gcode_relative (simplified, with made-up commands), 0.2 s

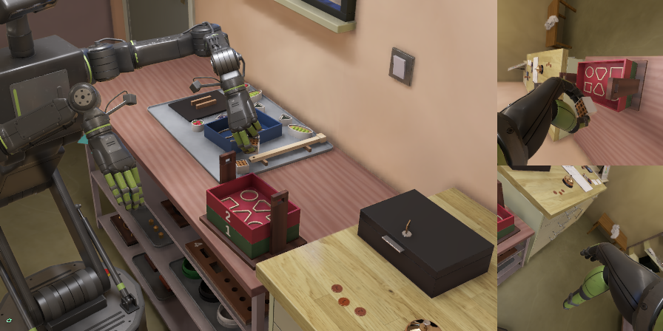R 559 -29 274, 0 0 -100, 100 0 0, 96, tips 15 -12 123, 21 106 124, 4 106 125, -13 107 122, -28 104 102. L 528 375 234, 17 43 -89, -72 67 19, 33, tips 15 -23 124, 23 -71 126, 6 -72 125, -10 -43 56, -22 -42 51. Base. Camera 1657 -608 1108, -64 55 -54, 65 76 0

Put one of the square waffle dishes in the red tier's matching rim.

T2 G91 G1 X22.2 Y-5.4 Z-13.6 A0.5 B0.2 C-7.9 S18.3
